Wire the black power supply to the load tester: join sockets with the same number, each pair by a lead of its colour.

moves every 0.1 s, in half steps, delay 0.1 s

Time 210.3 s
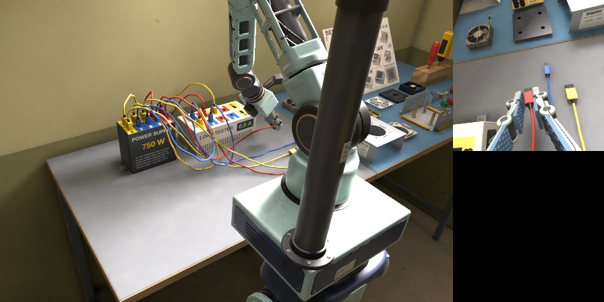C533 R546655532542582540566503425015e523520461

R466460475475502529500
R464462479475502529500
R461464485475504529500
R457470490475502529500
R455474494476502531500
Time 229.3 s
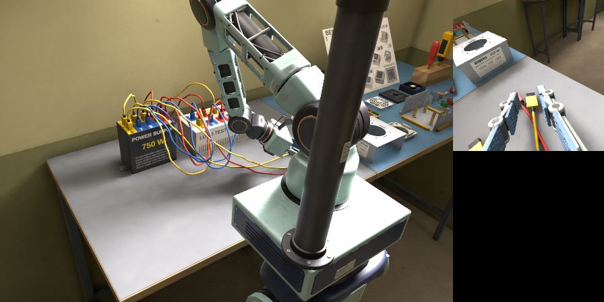C533 R577667497586550506507500400034e498549469

R506512498
R502520499
R500520500
R498516501
R500510500
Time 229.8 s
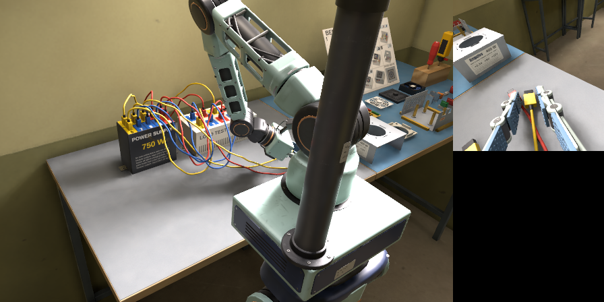C533 R578671497586551506506501400030e497553470

R500506500
hold
hold
R500504500500500500489
hold
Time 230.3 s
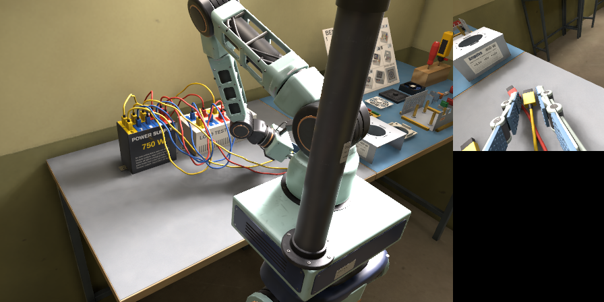C533 R577671497586550506506502400030e496554470

hold
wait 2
R502504499
R500506500497500500500
R501510502
R501514502496500501500
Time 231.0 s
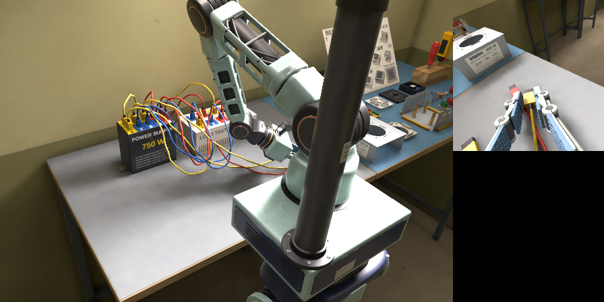C533 R577671497587550506506501400021e496554471

R501520502
R501524502
R501526502
R501524502
R501518502
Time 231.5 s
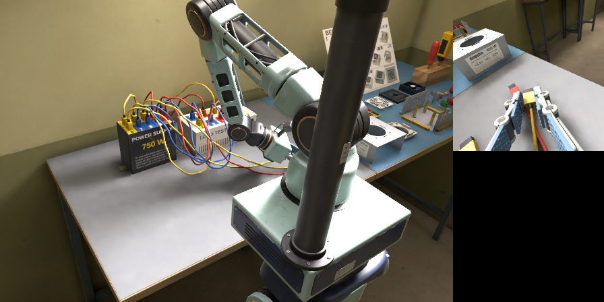C533 R577672497588548506506501400021e496556471

R501514502498500507490
R501512502496500505490
R501512502496500505490
hold
hold
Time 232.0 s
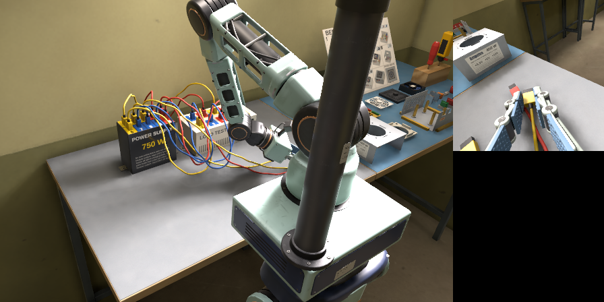C533 R577671497587549505506501400020e496555471

hold
hold
hold
R494492505494496512500
R483470510490494520500
R472454516489492528500
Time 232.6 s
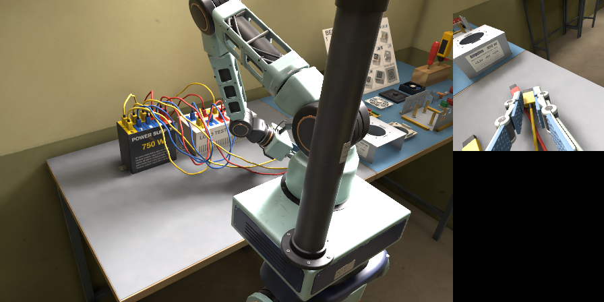C533 R576670498584554506508499400020e497552471

R466450518489490531500
R461452525490490533500
R459454529488492534500
R456456531487492532500
R452458536487490532500
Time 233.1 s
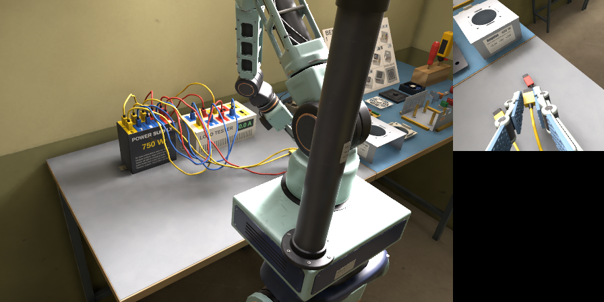C533 R566657504564577505517492402020e518526465

R450460540488490534500
R448460544488490534500
R449462546488490534500
R449466549488490534500
R449470551488490534500
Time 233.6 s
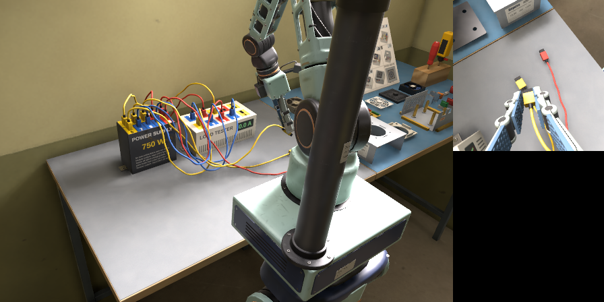C533 R553646515537593501529489405020e538514460

R450474553489490536500
R451480555489490536500
R454484552488490534500
R457486553488490534500
R460490553488490534500
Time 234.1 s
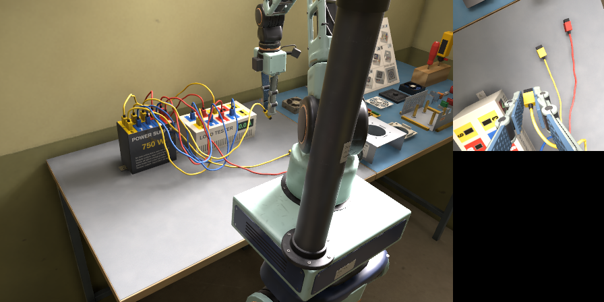C533 R538640531503600491542490410020e553519468

R463496551489490536500
R466500548489490536500
R471504545488490534500
R471508542488490534500
R472514539488492534500
